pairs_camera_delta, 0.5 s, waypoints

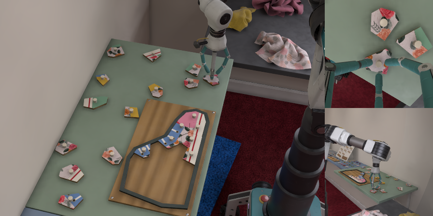R 202 -142 2010, -1 68 73, 17 -72 67, 28, tips 0 -21 200, 18 10 200, -18 10 200. Base. Camera 1420, 1 -68 -73

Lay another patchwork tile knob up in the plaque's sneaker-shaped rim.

position x=+1 y=+15 z=+16 grip=-4 thumb thumb_x=+0 thumb_y=+2 thumb_z=+0 index index_x=-1 index_y=-1 index_z=+0 middle middle_x=+1 middle_y=-1 middle_z=+0 | base forward=+0 left=+0 turn_left=+0.0
